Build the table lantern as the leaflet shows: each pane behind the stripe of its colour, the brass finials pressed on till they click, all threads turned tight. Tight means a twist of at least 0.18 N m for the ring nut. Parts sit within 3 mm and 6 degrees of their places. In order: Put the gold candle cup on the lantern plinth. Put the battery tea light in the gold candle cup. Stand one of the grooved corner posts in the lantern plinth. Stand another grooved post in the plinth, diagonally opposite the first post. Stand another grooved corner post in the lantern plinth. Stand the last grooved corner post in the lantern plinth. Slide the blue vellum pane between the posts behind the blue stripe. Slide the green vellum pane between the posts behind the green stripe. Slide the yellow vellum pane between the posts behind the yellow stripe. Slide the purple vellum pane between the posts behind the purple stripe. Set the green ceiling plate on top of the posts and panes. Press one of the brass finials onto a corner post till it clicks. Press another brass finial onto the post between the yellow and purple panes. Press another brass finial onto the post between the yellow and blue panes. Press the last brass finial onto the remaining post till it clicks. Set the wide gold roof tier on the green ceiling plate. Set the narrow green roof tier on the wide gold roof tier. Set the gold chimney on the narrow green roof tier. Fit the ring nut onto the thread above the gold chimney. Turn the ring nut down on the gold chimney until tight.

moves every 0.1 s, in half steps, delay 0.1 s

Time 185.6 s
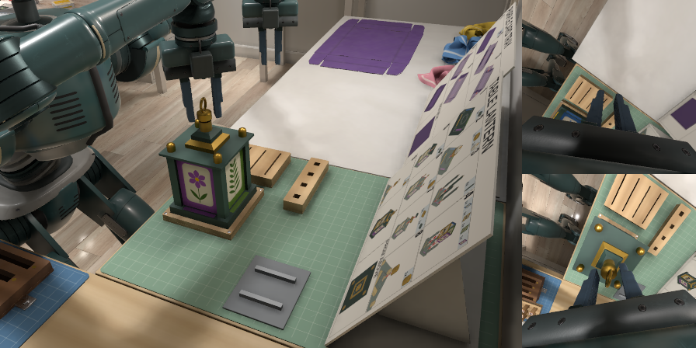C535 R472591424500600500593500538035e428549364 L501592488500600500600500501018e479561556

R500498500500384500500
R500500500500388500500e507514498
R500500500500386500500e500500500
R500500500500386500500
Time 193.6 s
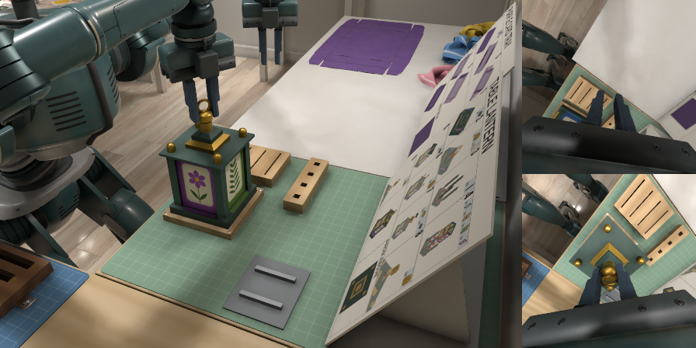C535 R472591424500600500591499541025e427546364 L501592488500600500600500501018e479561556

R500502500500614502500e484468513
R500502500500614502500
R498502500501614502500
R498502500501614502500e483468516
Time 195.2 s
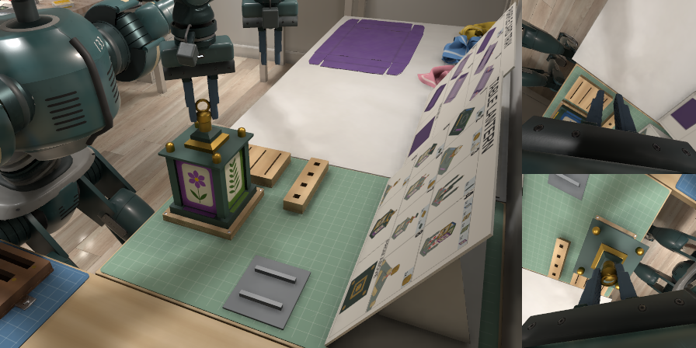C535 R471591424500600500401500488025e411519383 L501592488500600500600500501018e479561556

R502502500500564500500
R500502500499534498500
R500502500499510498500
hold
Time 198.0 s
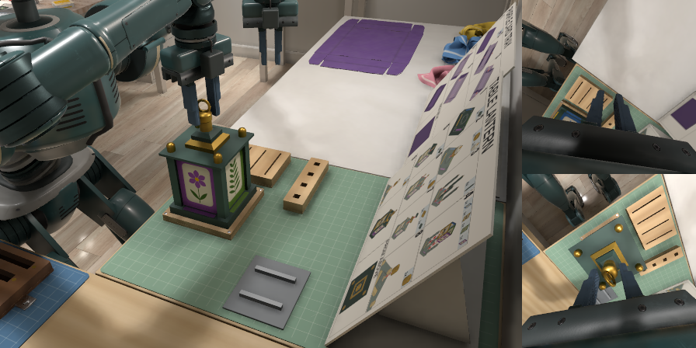C535 R472591424500600500560500580035e430552363 L501592488500600500600500501018e479561556

R500502500500386500500e500500500
R500500500500386500500
R500500500500390500500
R500500500500410500500
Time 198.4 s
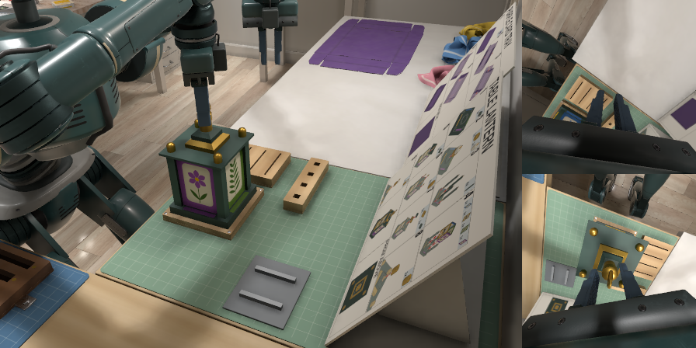C535 R472591424500600500478500598035e431554363 L501592488500600500600500501018e479561556

R500500500500440500465
R500500500500492500500e498494500
R500500500500542500500
R500500500498580500500
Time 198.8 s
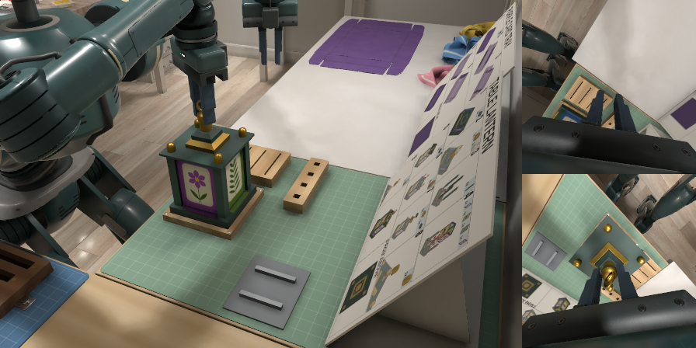C535 R472591424500600500453500588025e432557363 L501592488500600500600500501018e479561556

R500500500500602500500
R500500500500612500500
R500500500500614500500e485470502
R500500500500614502500
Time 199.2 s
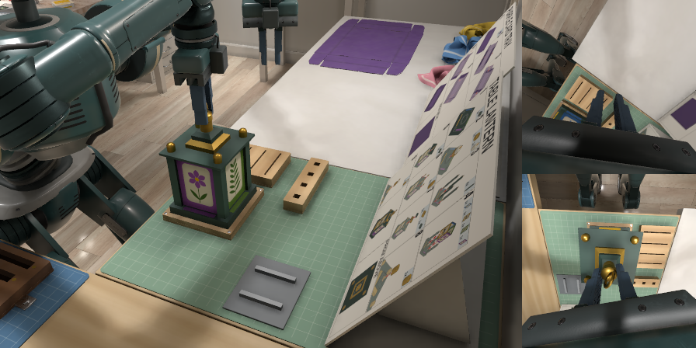C535 R472591425500600500527500596025e431553363 L501592488500600500600500501018e479561556

R499500498500616502500
R500500498500616500500
R500500500498614501500e483468508
R500500500500612502500
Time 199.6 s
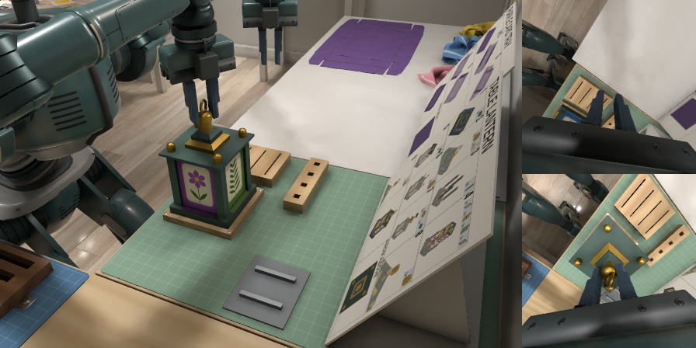C535 R472592424500600500586500550025e427547364 L501592488500600500600500501018e479561556

R500500500500614500500
R498500500500616500500e483466512
R500500500500616502500
R500500500500612502500
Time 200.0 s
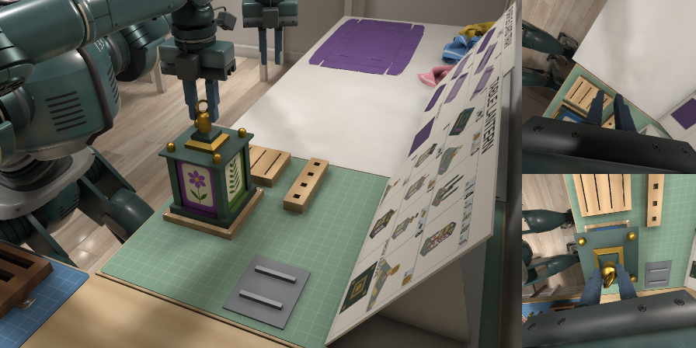C535 R471592424500600500591500458025e424540366 L501592488500600500600500501018e479561556

R500500500500614502500e481468518
R498500500500614500500
R500500500500614500500
R500500500500612502500e482466524
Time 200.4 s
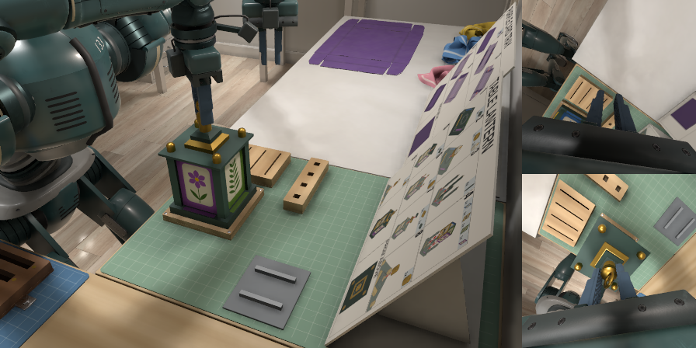C535 R471592424500600500527500404025e420533370 L501592488500600500600500501018e479561556

R500500500500614502500
R500500500500614500500
R500500500500612500500
R500500500500614500500e478466540
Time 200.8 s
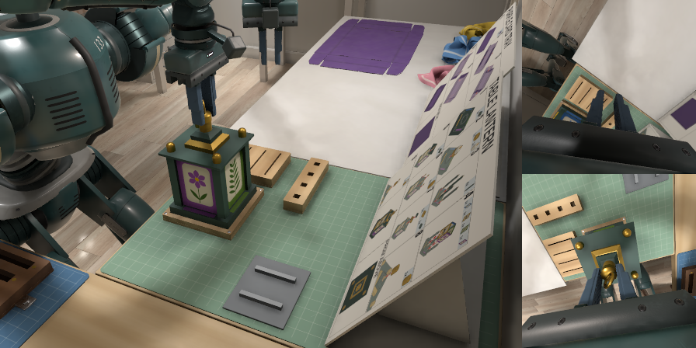C535 R472592424500600500444500417025e415526375 L501592488500600500600500501018e479561556

R500500500500614500500
R500500500500614502500e484480531
R500500498500608502500e495492513
R500500498498588500500e499498504
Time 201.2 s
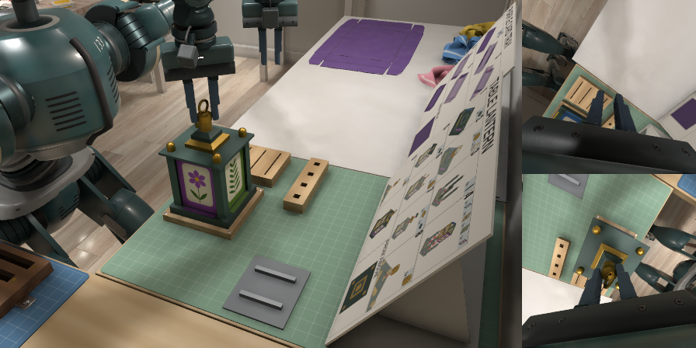C535 R472592425500600500402500478025e411520383 L501592488500600500600500501018e479561556

R498500500500564500500
R498500500500534502500
R500500500
hold
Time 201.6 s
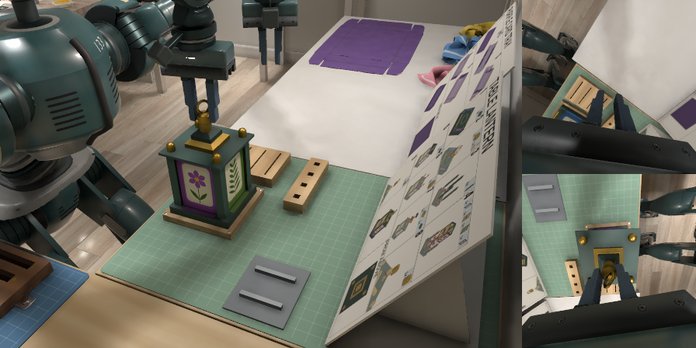C535 R471592424500600500404500527025e410519384 L501592488500600500600500501018e479561556

hold
R500500500500476500510
R500500500500448500500
R500498500500420500500
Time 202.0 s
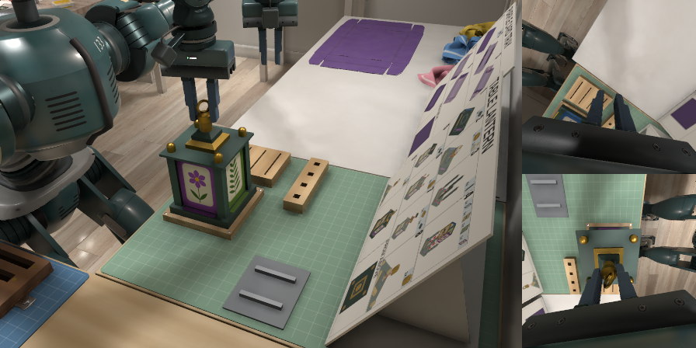C535 R472592424501600500401501515029e411519384 L501592488500600500600500501018e479561556

R500498500500400500500
R500498500500392500500
R500498500500390500500
R500496500500388500500e519528474
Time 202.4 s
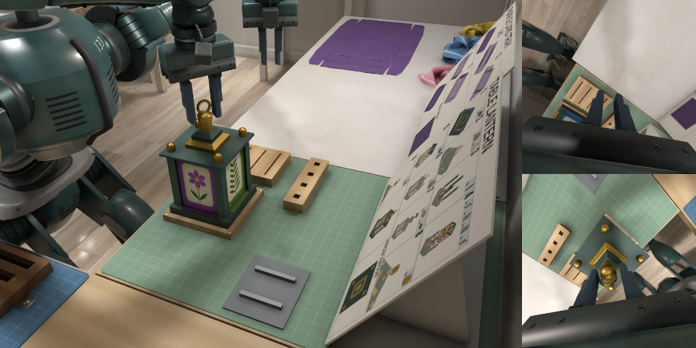C535 R472591424500600500417500444035e415525376 L501592488500600500600500501018e479561556

R500496500500388500500
R500498500500390500500
R500498500500388500500
R500498500500388500500e517528484
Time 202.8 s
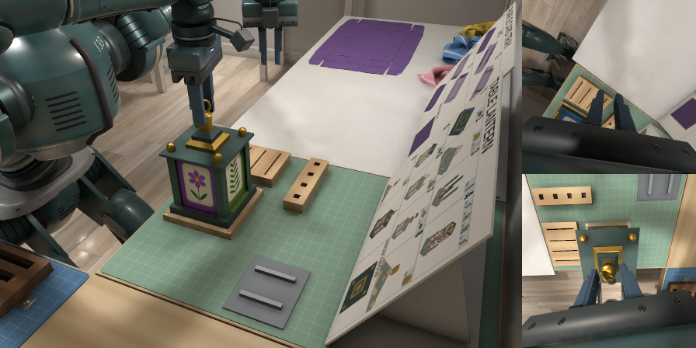C535 R472591424500600500487500401035e419532370 L501592488500600500600500501018e479561556

R500498500500390500500
R500498502500390500500
R500498500500390500500
R500496500500390500500e515528489
